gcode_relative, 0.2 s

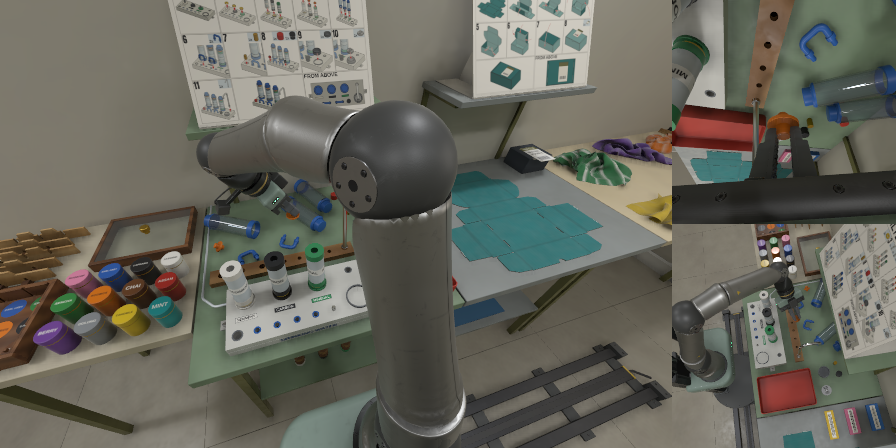R 514 98 189, 19 -51 -84, 94 35 0, 12. Base. Camera 12 127 603, 70 -20 -69, -28 -96 0

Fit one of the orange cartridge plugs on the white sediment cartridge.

G91 G1 X-32.7 Y38.6 Z17.0 A0.0 B0.0 C2.9 S6.5
